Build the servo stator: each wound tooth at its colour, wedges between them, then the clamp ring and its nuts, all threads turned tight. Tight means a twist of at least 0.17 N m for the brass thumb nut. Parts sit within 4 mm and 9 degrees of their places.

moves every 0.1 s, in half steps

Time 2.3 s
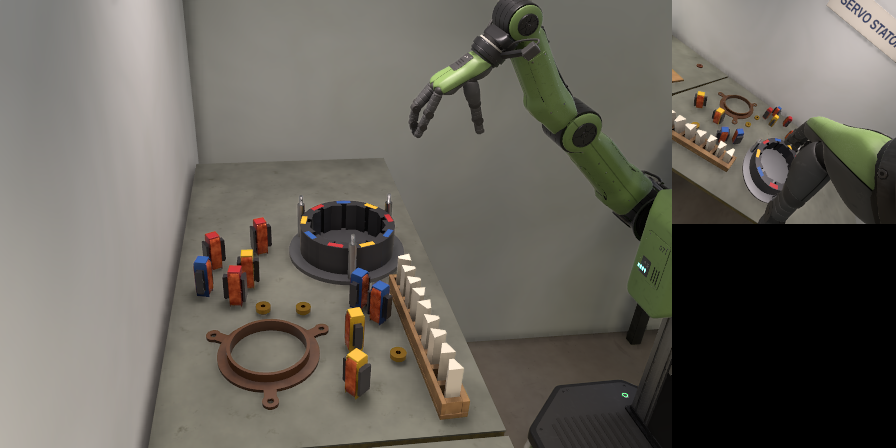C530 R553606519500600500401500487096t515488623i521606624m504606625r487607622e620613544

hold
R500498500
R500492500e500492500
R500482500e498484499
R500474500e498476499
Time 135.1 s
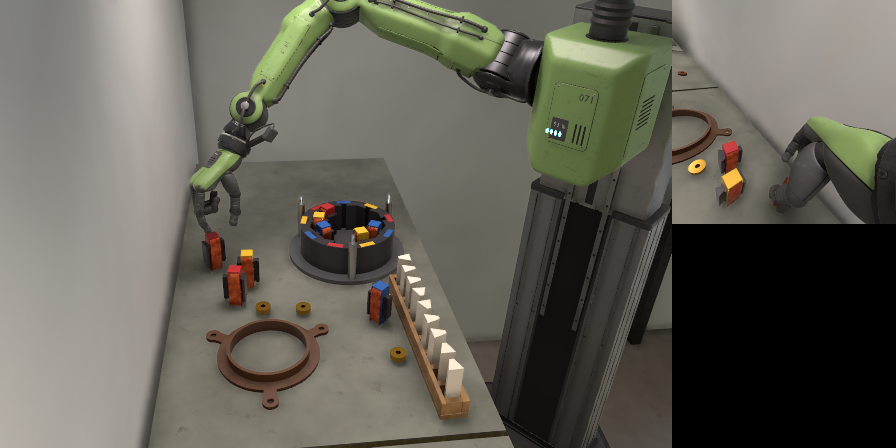C530 R445652511513597479416499445023t515521624i515573625m507544575r490540566e504559567

R470496529
R486498514502502501500
hold
hold
hold
hold
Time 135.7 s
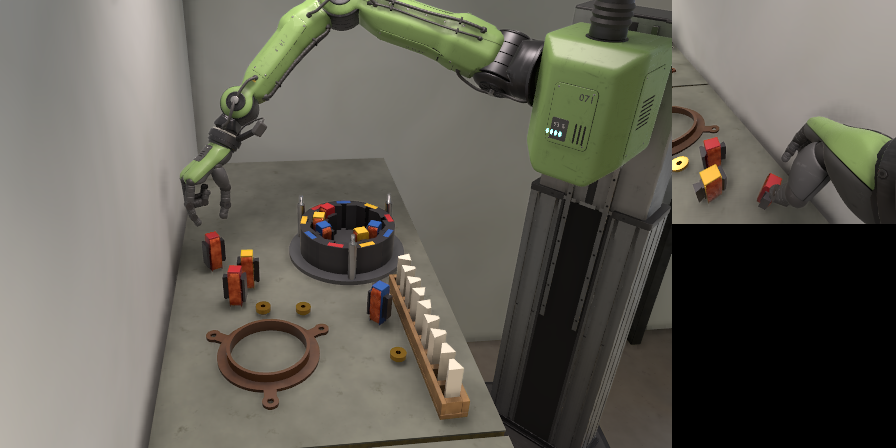C530 R441651516513597480416500446023t515521624i515573625m507544575r490540566e503560568

R500504500
R500518500e500518500
R501534498e500534500
R498544499e501544498
R498540499e500544500
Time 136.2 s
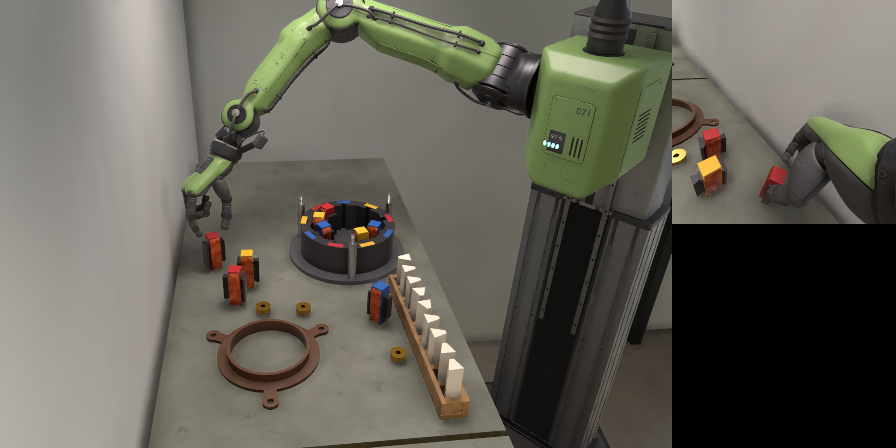C530 R441659516513597480416500446023t515521624i515573625m507544575r490540566e503566568

R500530500e500534500
R501514498e500516500
hold
hold
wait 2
Rt500505500i500496500
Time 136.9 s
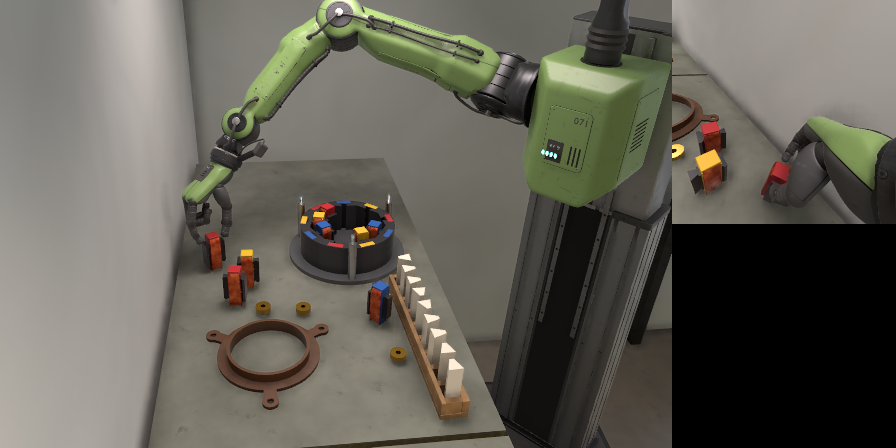C530 R441662515513597480416500446023t515521624i515573625m507544575r490540566e503570568

Ri500495500
Rt500505500
Rt500504500i500495500
Rt500504500i500495500
Rt500504500i500495500
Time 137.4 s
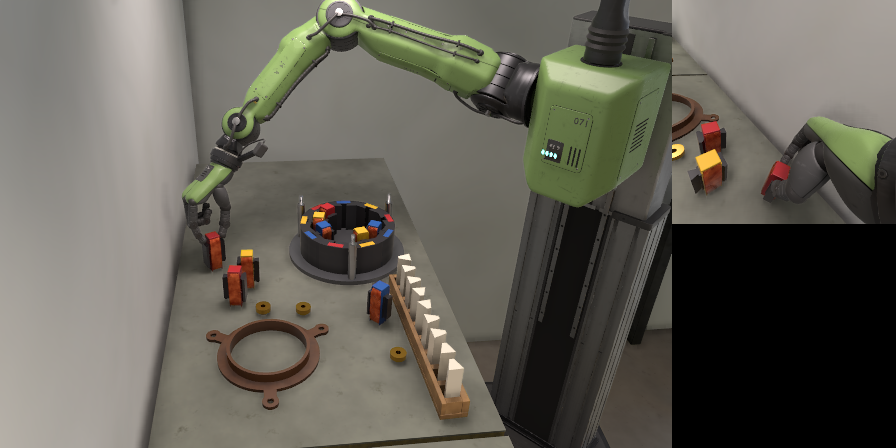C530 R441662515513597480416500446013t515527624i515567625m507544575r490540566e503570568

Rt500504500i500495500
Rt500504500i500495500
Rt500499500i500498500
Rt501514495i502484494m500500498r500500499
Rt503529488i506470487m500500497r500500497
Rt505540480i508462479
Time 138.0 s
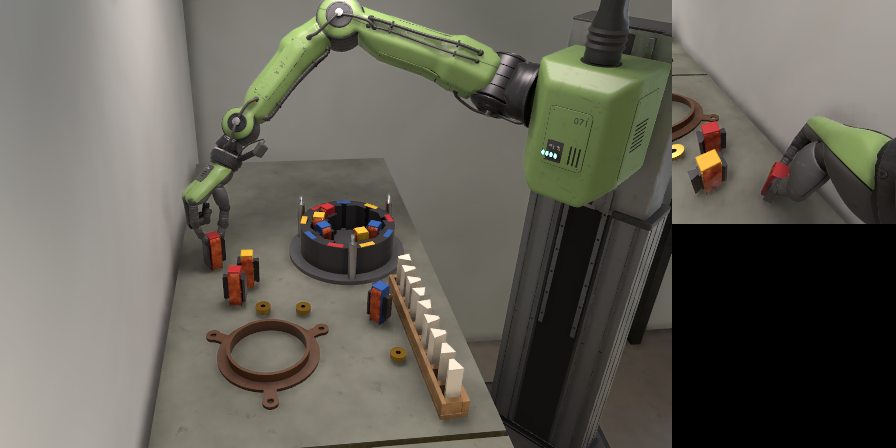C530 R441662515513597480416500446007t515530624i515562625m507544573r490540565e503570568

Ri508464480m500500497r500500497
R500498500t505539480i508463479m500500497r500500497
Rm500500497
Rm500500497r500500497
hold
Rt505538481m500500497r500501497
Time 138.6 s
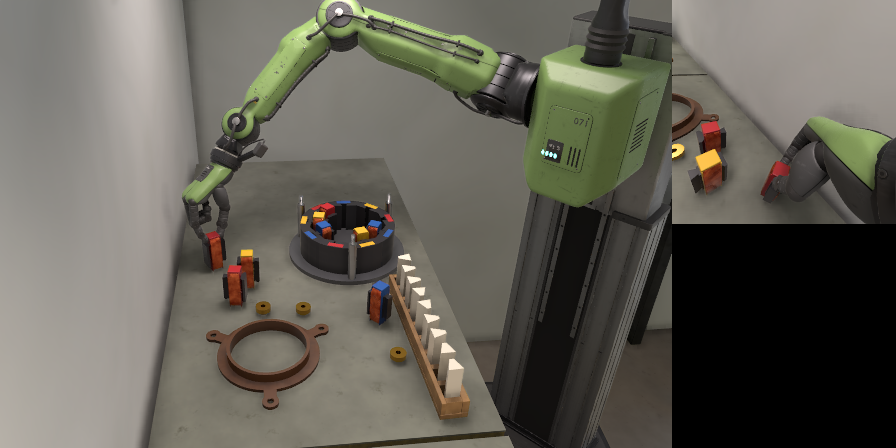C530 R441662515513597480416500446006t515532624i515562625m507544568r490540560e503570568

R500494500
R500484500m500500497r500501498e500486500
R500470500e500474500
R503460499m500500497r500501498e500462500
R503448499e501456503
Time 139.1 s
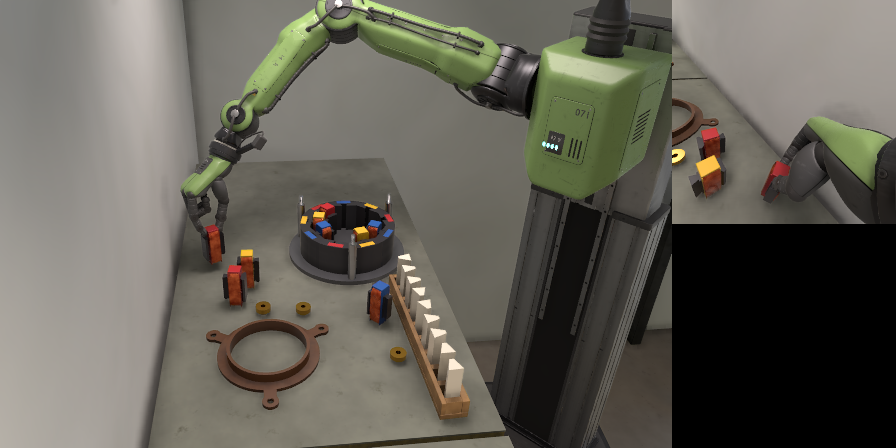C530 R440657515513597480416500446006t515532624i515562625m507544564r490542557e503565568

R502440501e501452503
R500438500e502452505
R502446501e502454501
R504450501503502499500e500456500
R504452501e500456500
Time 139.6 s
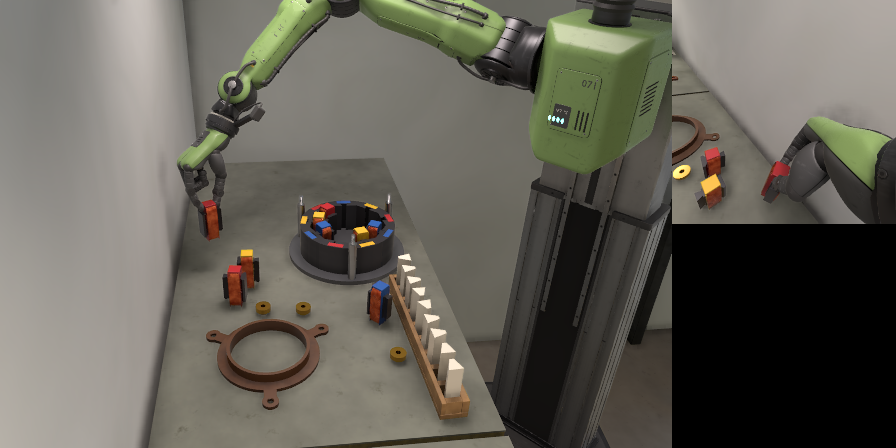C530 R440643515513597479416500446006t515532624i515562625m507544563r490542556e504552568

R504448501e500454500
R504448501e500454500
R504450501e500454500
R504452501e500456500
R503450499e500454500
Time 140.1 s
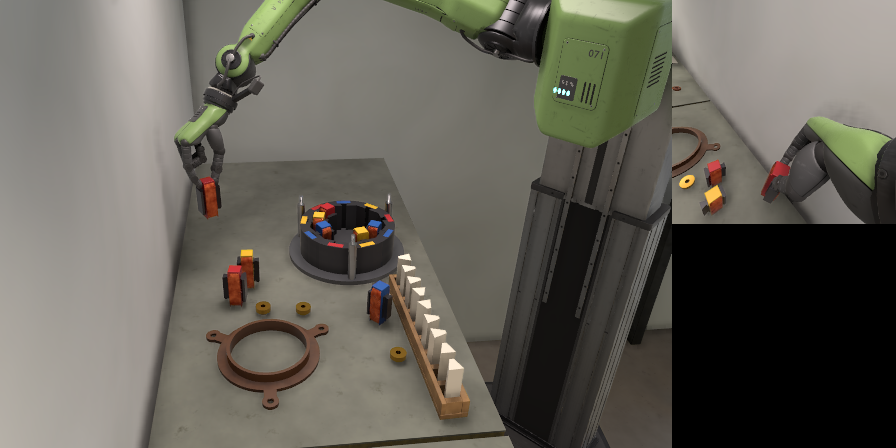C530 R440631515514597479416500446006t515532624i515562625m507544563r490542556e504540568

R503448499e500454500
R504448501e502454501
R504450501e501456503
R504448501e500454500
R502450501e500454500
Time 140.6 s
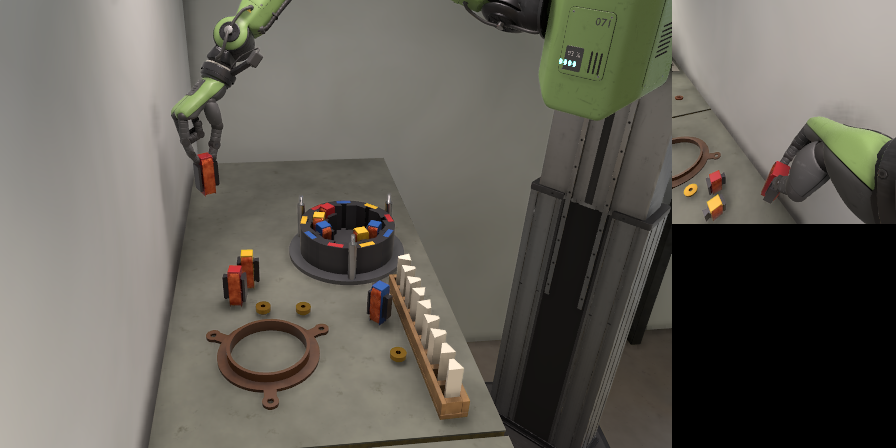C530 R440618515514597479416500446006t515532624i515562625m507544563r490542556e504527568

R502454501e500456500
R504460500e499456497
R504470500e499468497
R502482501
hold
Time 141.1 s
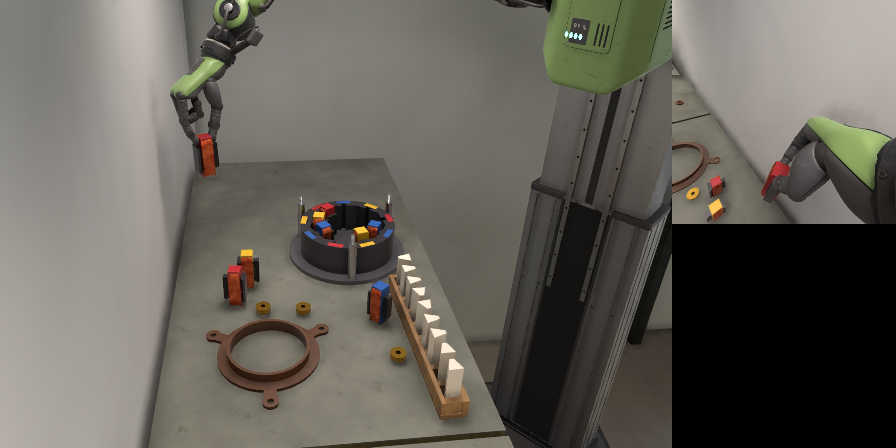C530 R441609516513597480415500447006t515532624i515562625m507544563r490542556e503517568

hold
R499498497
hold
hold
B497500502
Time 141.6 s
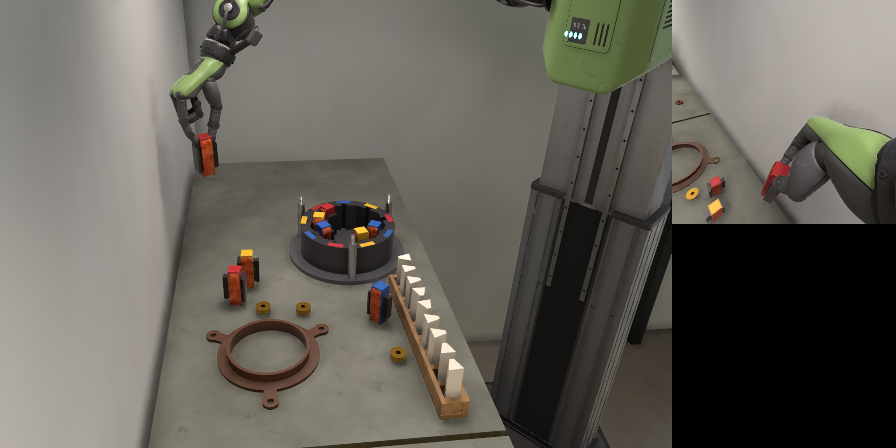C530 R441609516513597480415501447006t515532624i515562625m507544563r490542556e503517568

B486500508
B471500518
B457499526
B447499532
R509490503 B443498533
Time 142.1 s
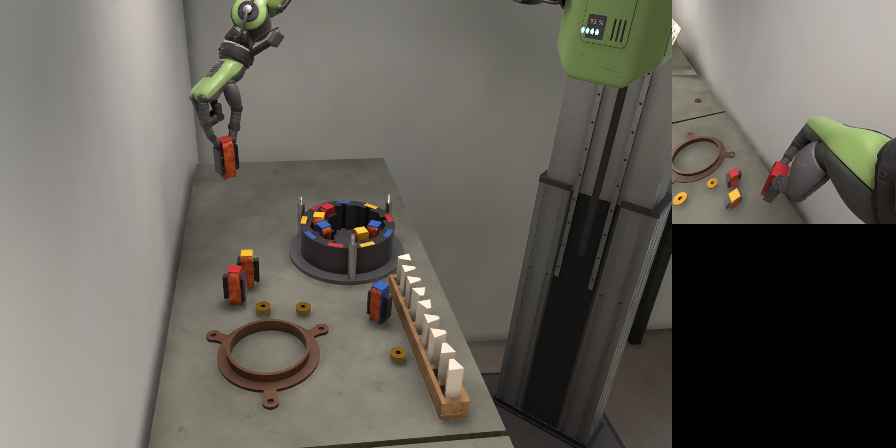C530 R453610514515597481420501441006t515532624i515562625m507544563r490542556e512517571

B447499532
B456499527
B468499520
B483500511
R495500496
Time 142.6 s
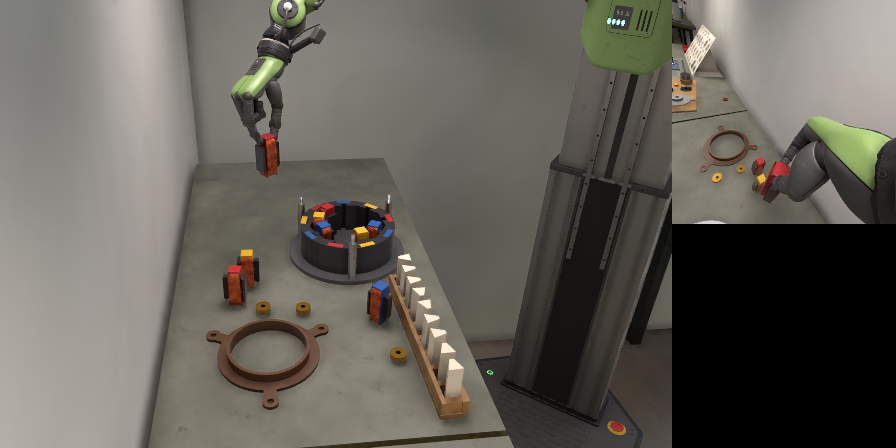C530 R469609515516597482425500434006t515532624i515562625m507544563r490542556e523517577

hold
hold
hold
R504496501
hold
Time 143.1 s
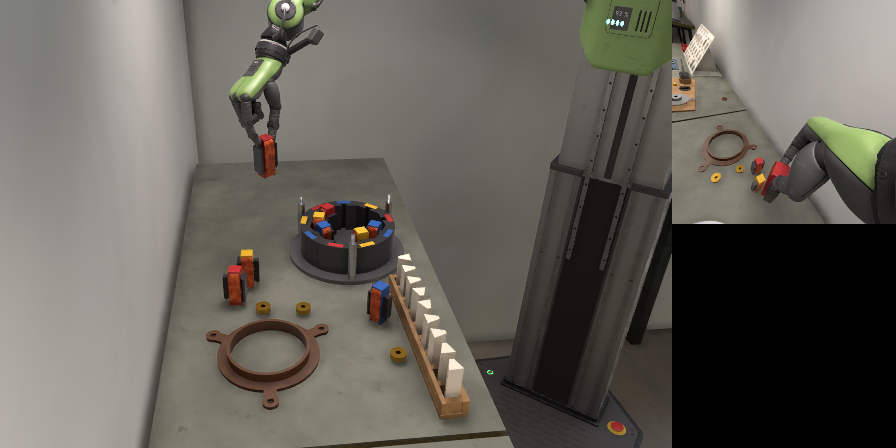C530 R469609516516597482425501434006t515532624i515562625m507544563r490542556e522517577

hold
hold
hold
R514516503500504500500
R531536507500508500500
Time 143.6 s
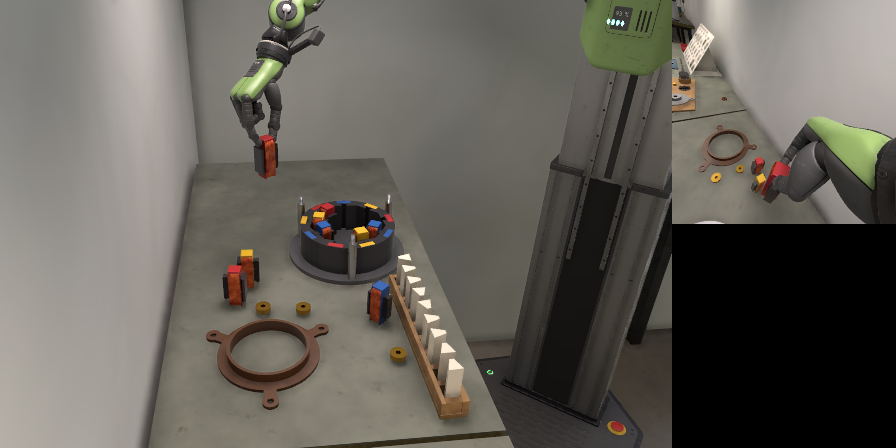C530 R470611515516597482424500435006t515532624i515562625m507544563r490542556e522518577

R546554513500512500500
R555562518500516500500
R562564523501518498500
R566560524499518497500
R573552521499520497500
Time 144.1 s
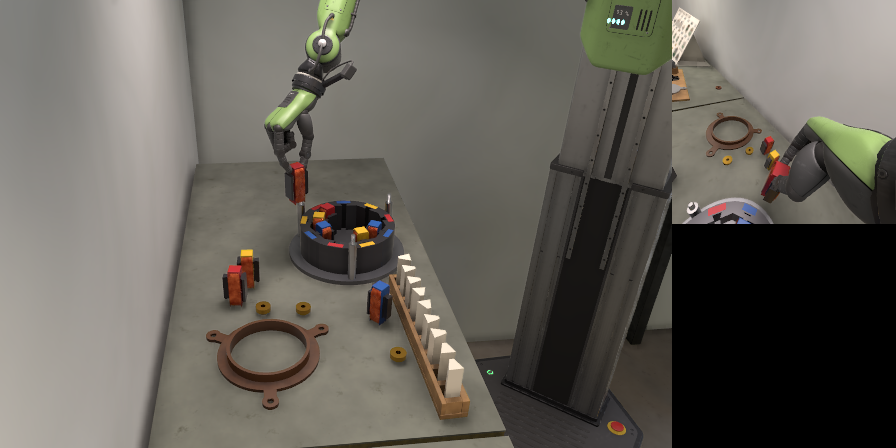C530 R484627520514597479416501446006t515532624i515562625m507544563r490542556e522524583

R579542516499520497500
R581528511500520500500
R581518511501520503500
R581510517502520505500
R581504528502520505500
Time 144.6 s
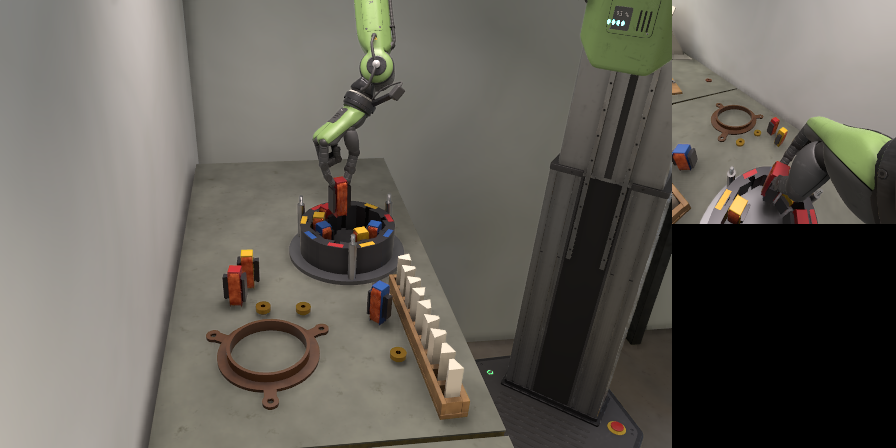C530 R505635524509597477407499463006t515532624i515562625m507544563r490542556e522528587

R581502541501518503500
R576502547502516501500
R558502540501512498500
R539502527501508496500
R517502511501504498500
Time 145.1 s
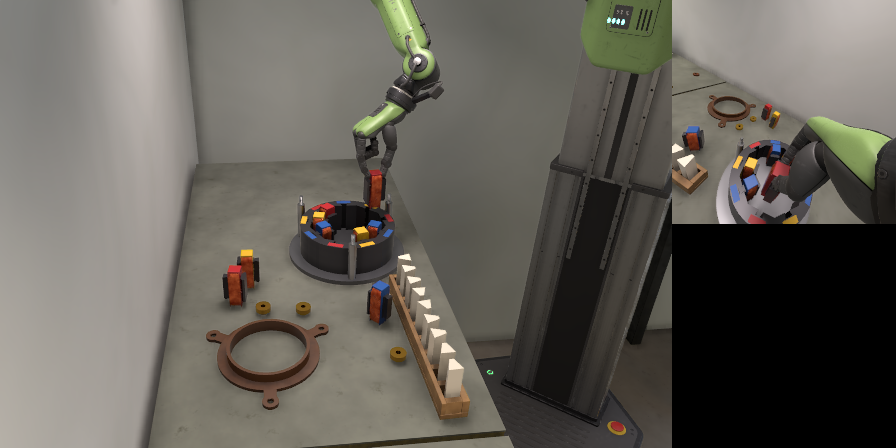C530 R521635534505597476403499475006t515532624i515562625m507544563r490542556e526538601

R506502500
hold
hold
hold
hold
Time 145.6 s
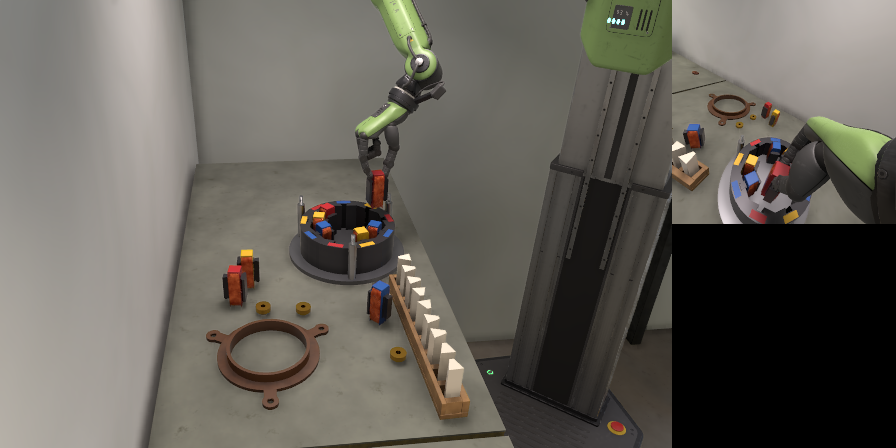C530 R523636535505597477403499476006t515532624i515562625m507544563r490542556e526538602

hold
hold
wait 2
R502504501e500508500
R503516499e500520500
R503530499e499532497
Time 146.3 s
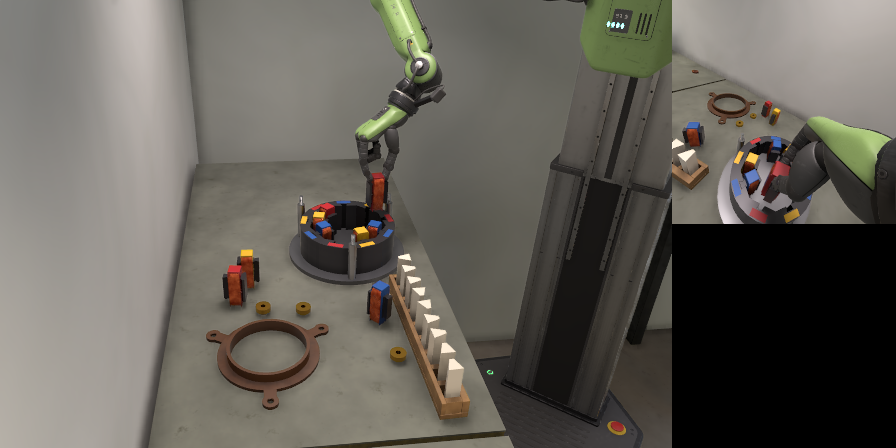C530 R523638535505597477403499476006t515532624i515562625m507544563r490542556e527540602

R501536498e499538497
R501528498e499530497
R503512499e498514495
Re498502495
hold
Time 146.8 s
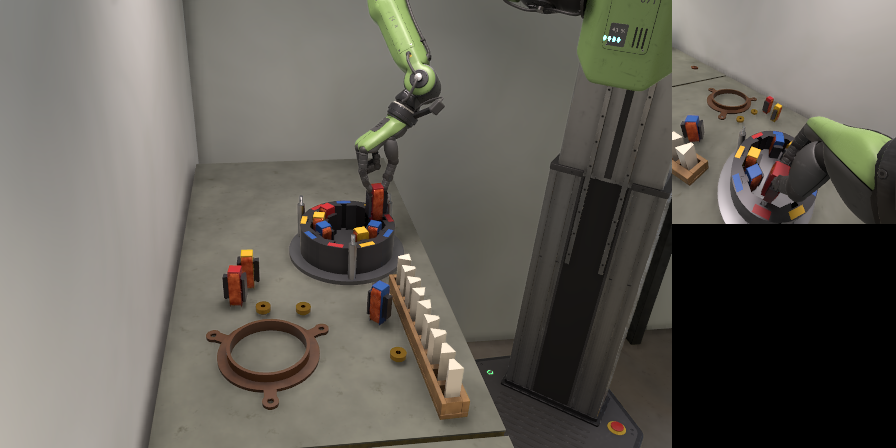C530 R523643535505597477403499476006t515532624i515562625m507544563r490542556e526546602

hold
hold
hold
hold
R501500498
R501502498e500506500
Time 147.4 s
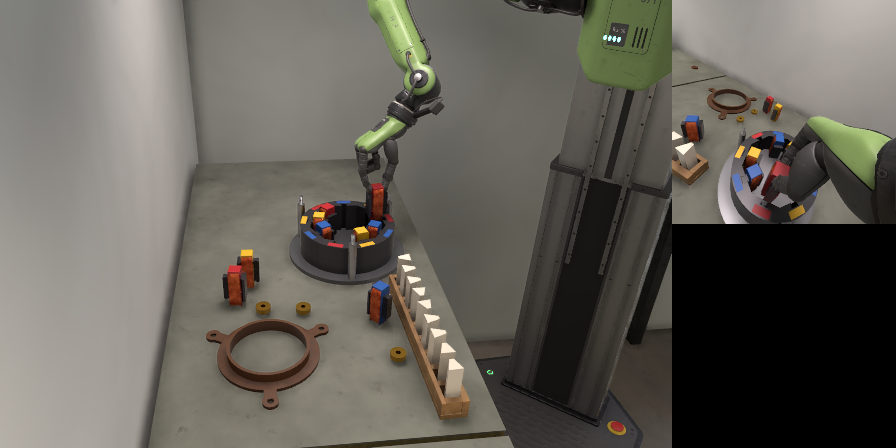C530 R523643535505597477403499476006t515532624i515562625m507544563r490542556e526546602

R502504501e499510497
R502506501e500510500
R503506499e499510497
R503508499e498508495
R503508499e498508495
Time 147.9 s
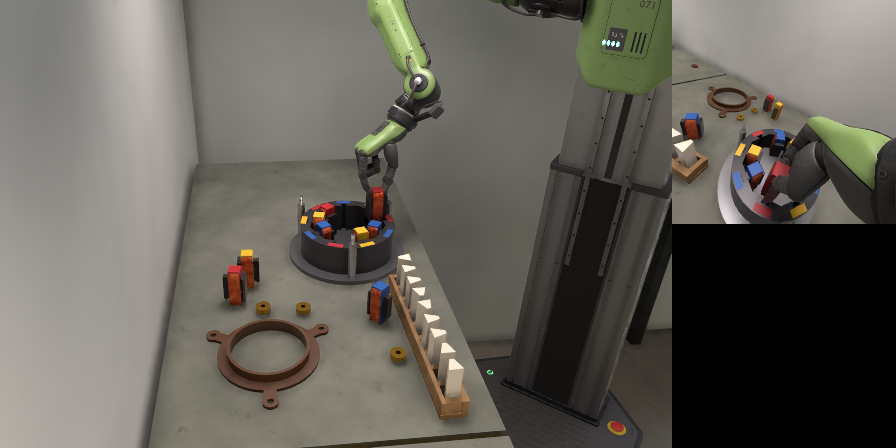C530 R523645535505597477403499476006t515532624i515562625m507544563r490542556e526548602

R500508500e499512497
R500508500e500512500
R503508499e500512500
R503506499e499512497
R503506499e498508495
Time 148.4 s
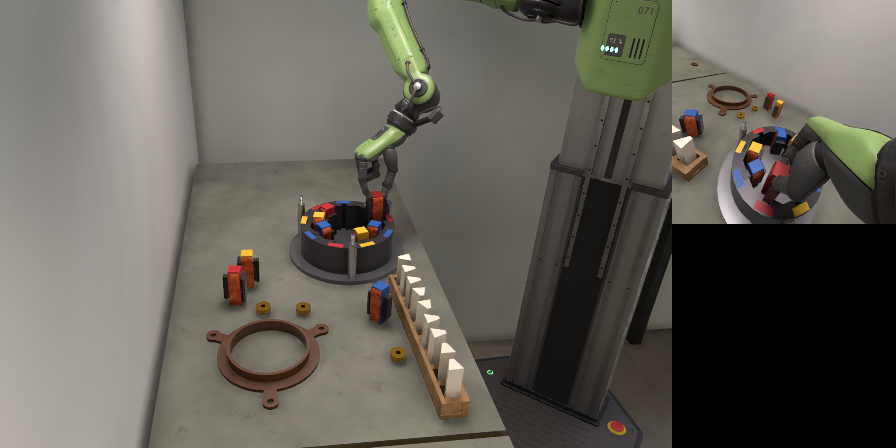C530 R523648535505597477403499476006t515532624i515562625m507544563r490542556e526550602

R501506498e498506495
R502506501e499508497
R502504501e500506500
Re499504497
hold
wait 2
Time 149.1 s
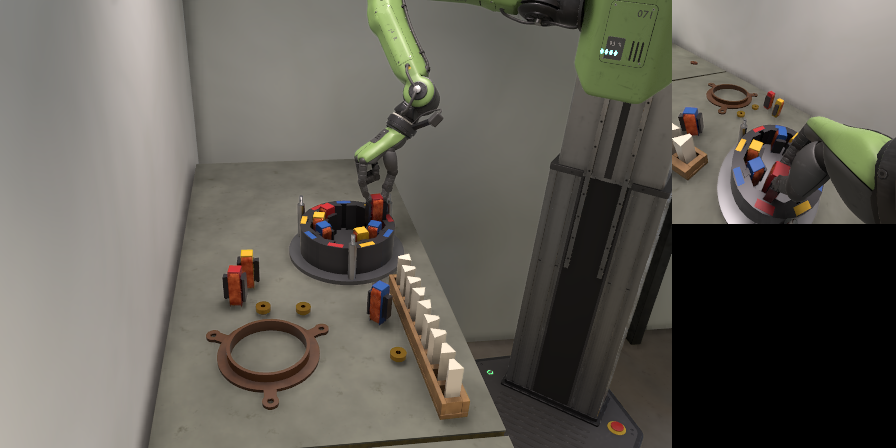C530 R523649535505597477403499476006t515532624i515562625m507544563r490542556e526552602

R501504498e500506500
R500516500e500520500
R502532501e499530497
R503540499e498538495
R503540499e498542495
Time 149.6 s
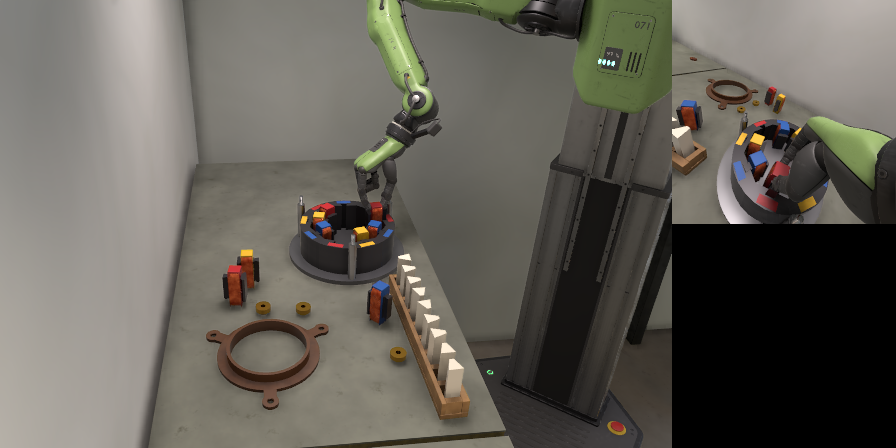C530 R523654535505597477403499476006t515532624i515562625m507544563r490542556e526558602

R501530498e500534500
R503514499e499518497
Re500504496
hold
hold
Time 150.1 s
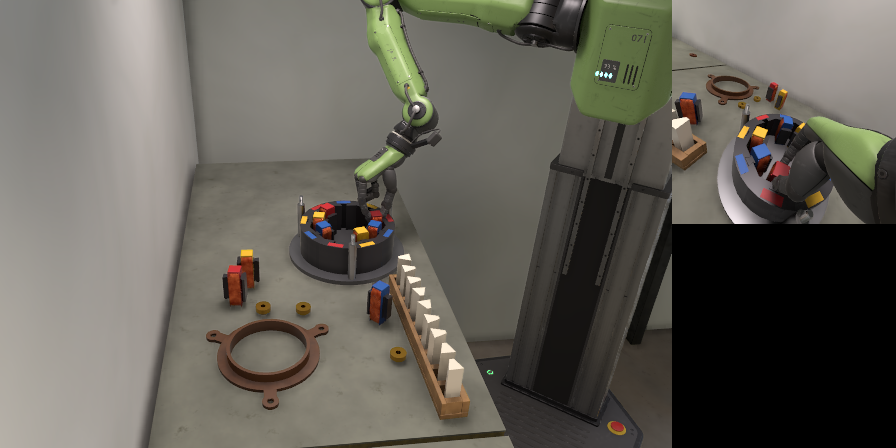C530 R523659535505597477403499476006t515532624i515562625m507544563r490542556e526562602

hold
R500498500
hold
hold
hold
hold
